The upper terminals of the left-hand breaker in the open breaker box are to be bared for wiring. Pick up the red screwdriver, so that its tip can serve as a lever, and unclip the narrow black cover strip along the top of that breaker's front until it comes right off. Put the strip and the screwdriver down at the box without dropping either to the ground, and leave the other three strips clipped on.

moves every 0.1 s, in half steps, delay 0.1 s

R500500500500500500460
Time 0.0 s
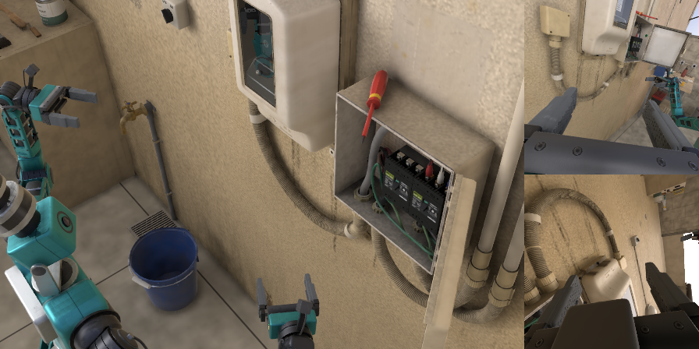C545 R492786456485507599401492486094e457841391 L371748563597507476476496403094e314818575

R504496500502502493460
R510488503502506484460
R520478507505512470460
R532464509508520454460
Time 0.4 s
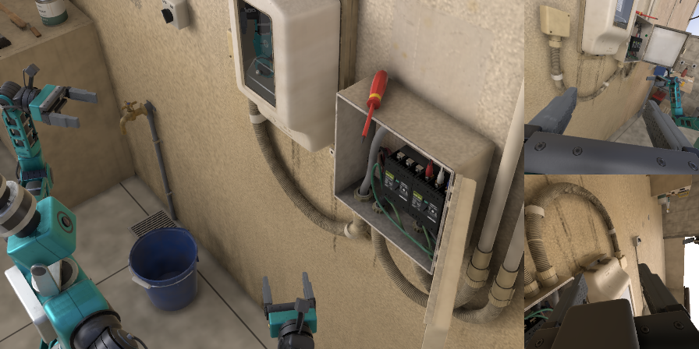C545 R494784456489506599401500489071e457841392 L371748563597507476476496403094e314818575

R540454510509526441460
R545448510510528434463
R545444510512528428500
R545444510512530428500
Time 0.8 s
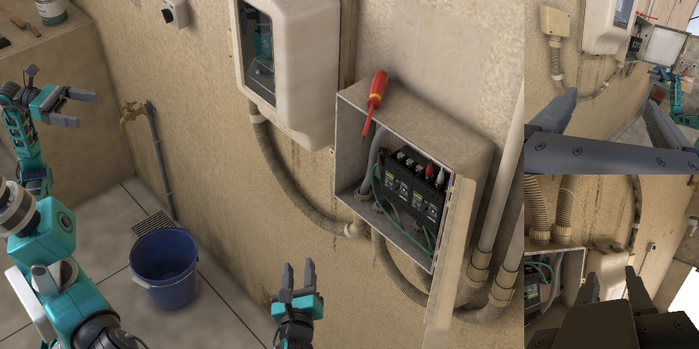C545 R503774459510499599411545509035e460838395 L371748563597507476476496403094e314818575

R547444509511532429500e512498536
R547442509511532431500
R548442511509538436500
R549442509508546439500
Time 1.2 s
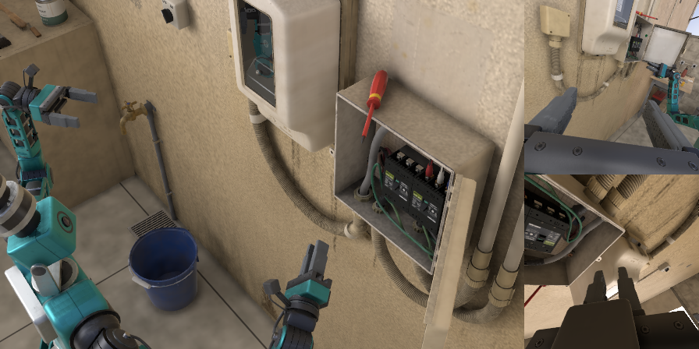C545 R513761461529480594452582532020e463837402 L372748563597507476476496403094e314818575

R550442508508552443500
R552442507507558448500e504500543
R550442506508560450500e504500554
R548440507509560451500
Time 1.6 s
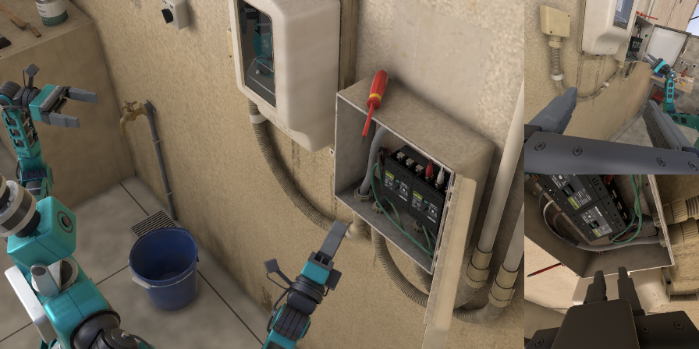C545 R524748463551458575507589545020e465837410 L371748563597507476476496403094e314818575

R547442505509560451500
R545442504508560450500
R541444505507558452500
R535450506506554457500
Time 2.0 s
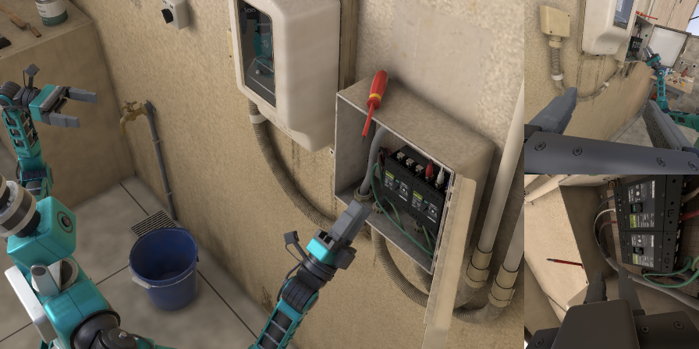C545 R535735464559433546558574534020e466835422 L371748563597507476476496403094e314818575

R525460503506542465500
R518474502504528477500
R510486498504514488500
hold
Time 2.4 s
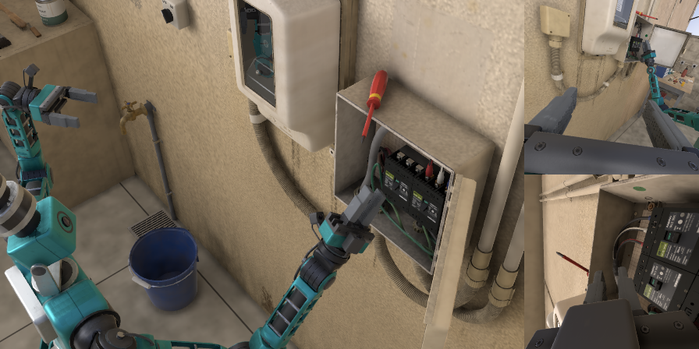C545 R540727465552419527580557517020e469829428 L371748563597507476476496403094e314818575

hold
hold
R500496500 L500494500
R500482500e501482502 L500482500e500482500
R500466500e501464502 L500466500e502468499
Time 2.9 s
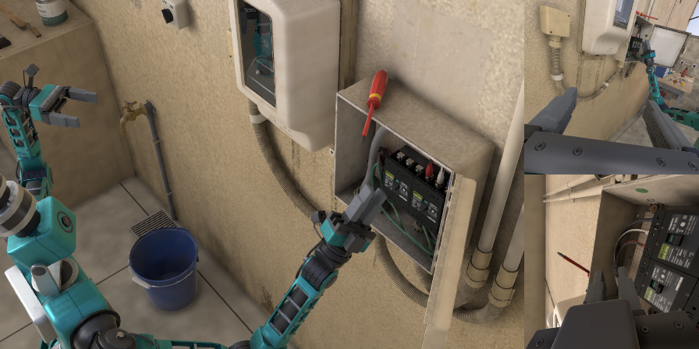C545 R540726464551418527581556517020e469828429 L372748563597507476476496403094e314817575

R500454500e501454502 L500456500e498456501
R500450500e501452504 L500452500e494450502
R500454500e501456504 L500454500e498454501
R500458500e501460502 L500458500e500458500
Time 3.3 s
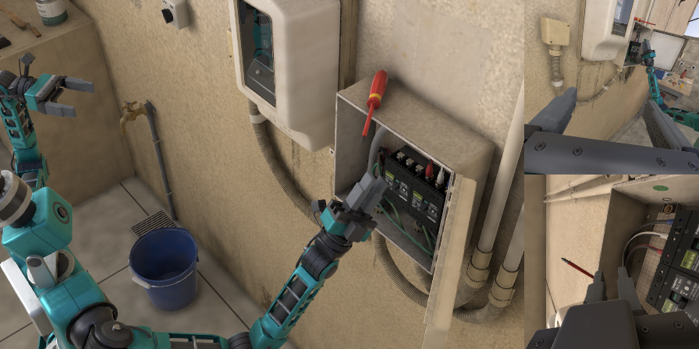C545 R540717464551418527581556517020e470819429 L371738563597507476476496403094e313808575

R500462500e500462500 L500462500e500462500
R500466500e499464498 L500466500e502466499
R500476500e496470495 L500476500e507476497
Re496486495 L500490500
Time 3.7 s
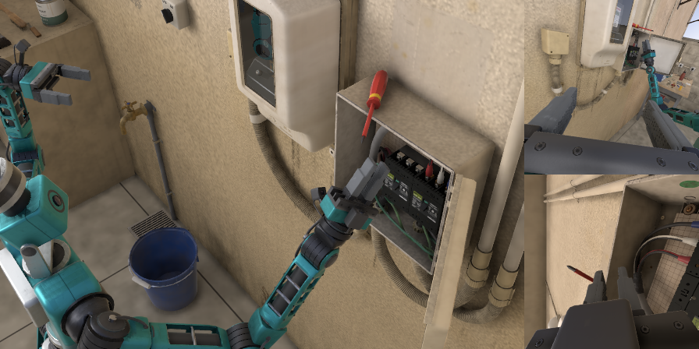C545 R540708464551418527581556517020e470810430 L371729563597507476476496403094e313799575

hold
hold
hold
hold
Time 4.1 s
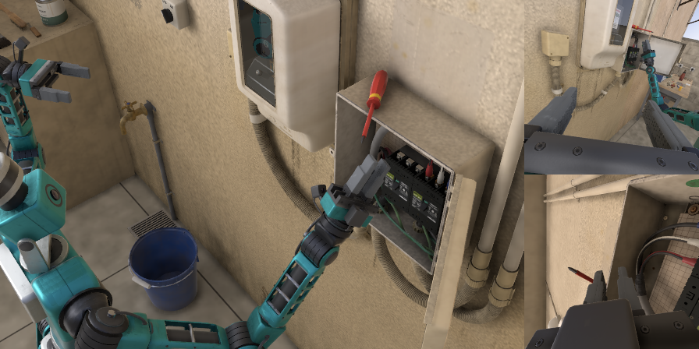C545 R540707464551418527581556517020e469808429 L372728563597507476476496403094e314798575

R497496503500506496500
R495490509501514491500
R489484515500522483500
R484478519501528476500e503484518
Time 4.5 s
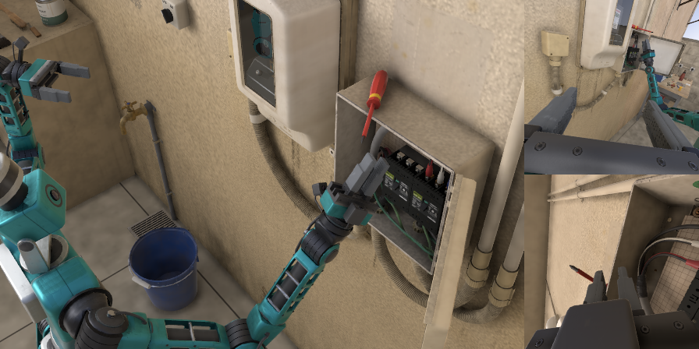C545 R539706465550417524583554513020e469808431 L372728563597507476476496403094e314798575

R481476523502536471500e507476519
R479474523501540470500e509468518
R478476526502538471500e511464513
R479478523501532476500e512464508
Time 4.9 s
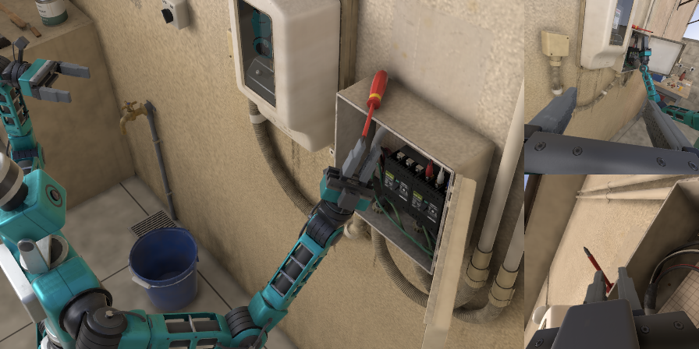C545 R535701470536408512593535490020e470803436 L371728563597507476476496403094e314798575

R485484517502524482500e509472505
R490490508501516487500
R497496503
hold
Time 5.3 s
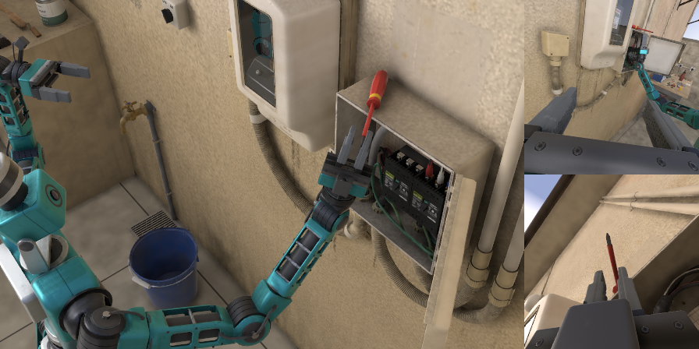C545 R532697474524403505593521471020e472796437 L371728563597507476476496403094e314798575

hold
R503492501
R508484499
R513474499
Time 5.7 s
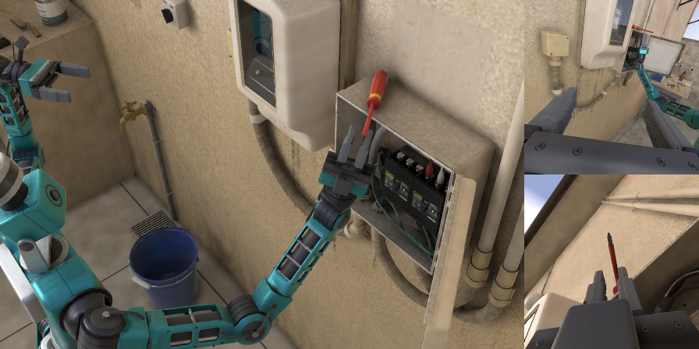C545 R532696474523403505593521471020e472795437 L371728563597507476476496403094e314798575

R515464500
R513454501
R512452502
R512452504e507446502
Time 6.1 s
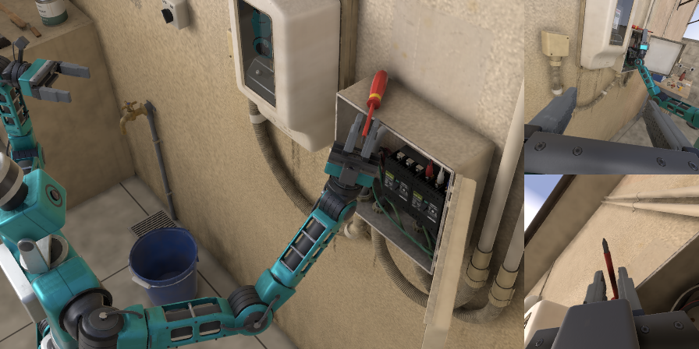C545 R535689474523403505594521471020e474787439 L371728563597507476476496403094e314798575

R512454504e506444500
R509462501
R504476500
R503490501
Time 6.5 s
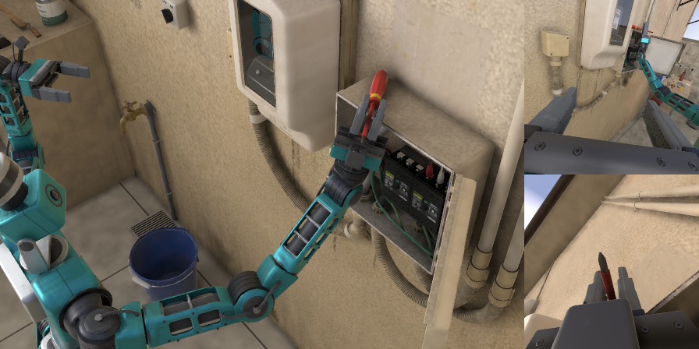C545 R537679475523403505594521471020e475776439 L371728563597507476476496403094e314798575

R503498501
hold
hold
R500500500500500500480
R500500500
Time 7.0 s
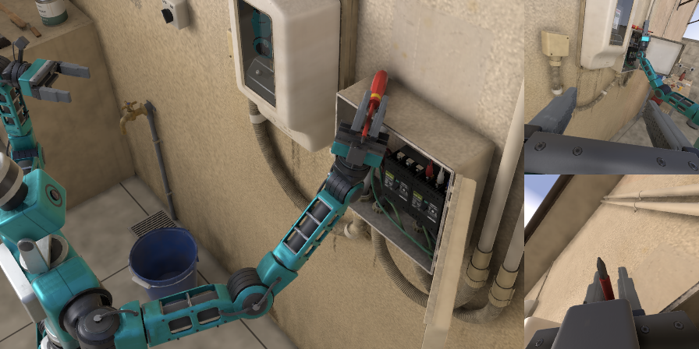C545 R538677475523403505593521471020e475774439 L371728563597507476476496403094e314798575

hold
hold
hold
hold
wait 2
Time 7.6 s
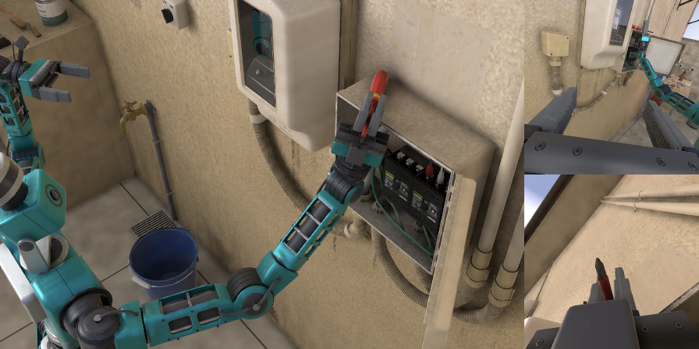C545 R538677475523403505593521471012e475774439 L371728563597507476476496403094e314798575

hold
R497496499
R494492496500498500500
R489490489503488503500
R486492486507474506500
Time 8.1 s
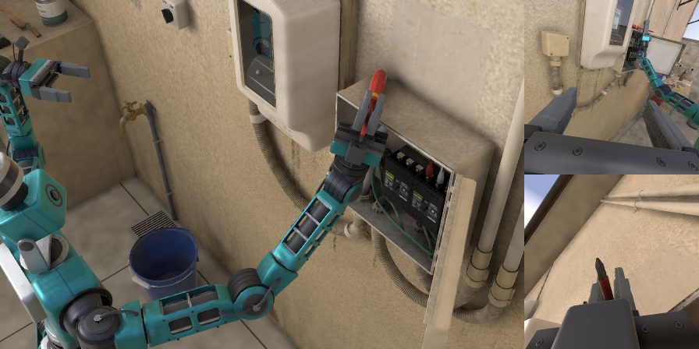C545 R537676474524403505594521473012e475774439 L372728563597507476476496403094e314798575

R488496485512458508500
R490502487517446510500
R491510488520436513500
R494516490521432515500
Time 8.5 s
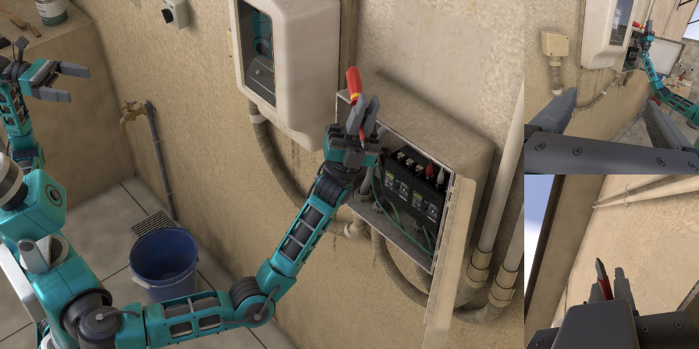C545 R534676471529404505595529509012e476779437 L371728563597507476476496403094e314798575

R498520490521432515500
R501526491520432513500
R504534494519430514500
R508538493519430514500
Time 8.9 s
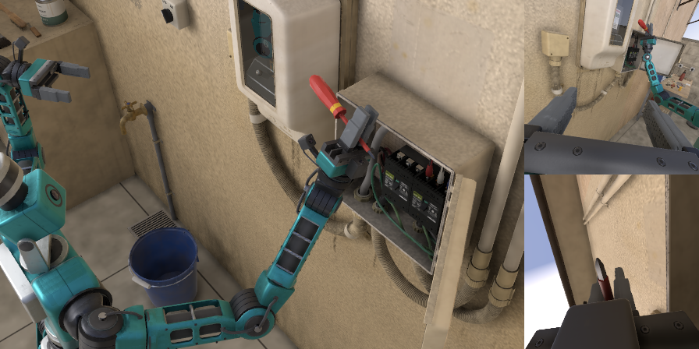C545 R534682469536407508572533561012e475786435 L371728563597507476476496403094e314798575

R508538493521430515500
R509538494521432515500
R507538497519432514500
R507538497519430514500
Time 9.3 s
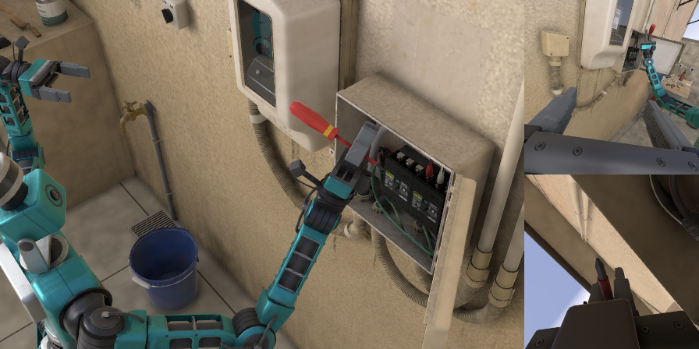C545 R536690468540410515526527593012e475793427 L371728563597507476476496403094e314798575

R509538496519430516500
R512534497519432516500
R520528507519438514500
R532520515515446511500
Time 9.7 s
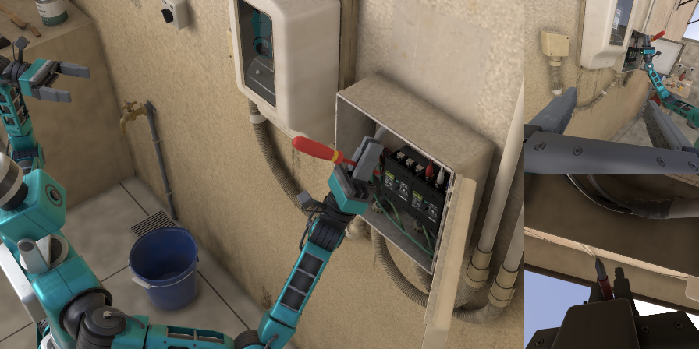C545 R538698468540411523473513595012e476794415 L371728563597507476476496403094e314798575

R539510523513454510500
R543502526510464509500
R537498522507476506500
R523498515504484505500
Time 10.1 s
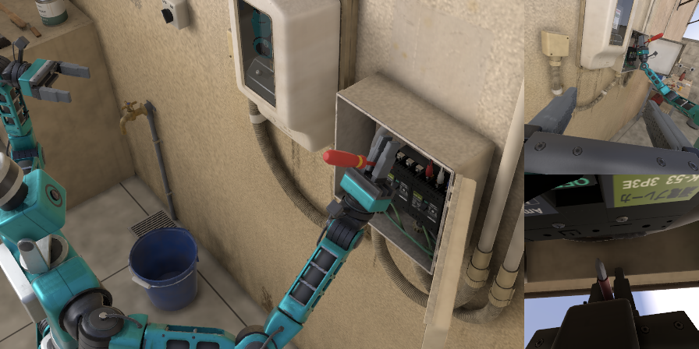C545 R546700473537411527444502583012e478786413 L372728563597507476476496403094e314798575

R511500506
R503500503
hold
hold
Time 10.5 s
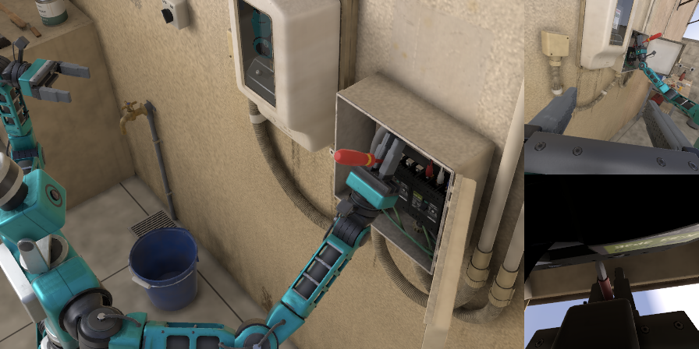C545 R549700474537412528440500580012e478782416 L372728563597507476476496403094e314798575

R506502504497498503500
R512508508494498507500
R518512512491500510500
R522514517490500513500
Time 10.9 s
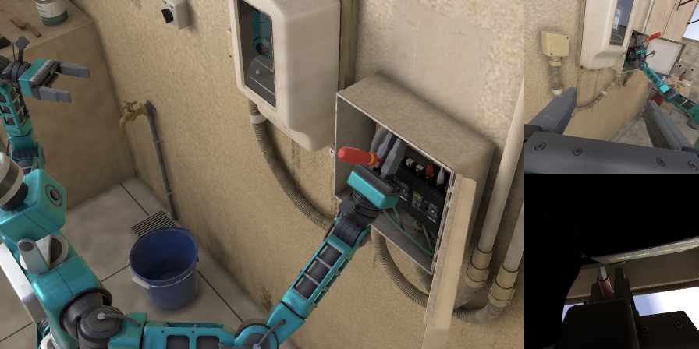C545 R550702475540414531439500579012e478782415 L371728563597507476476496403094e314798575

R522514517491500514500
R519514516490500513500
R516514513492500512500
R514512509492500512500
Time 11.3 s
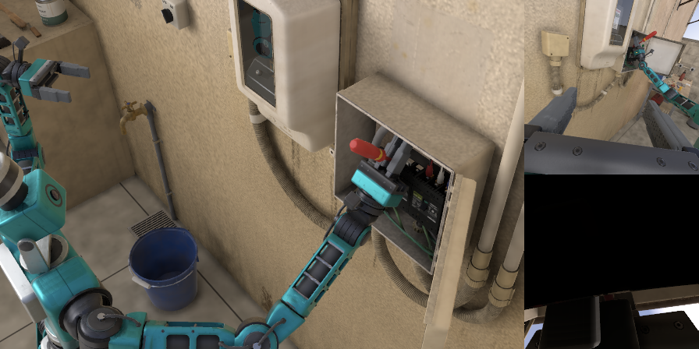C545 R555705479548420537439500579012e478782416 L371728563597507476476496403094e314798575

R509510507
R505506502
R500504500501500497500
R497502497502500495500
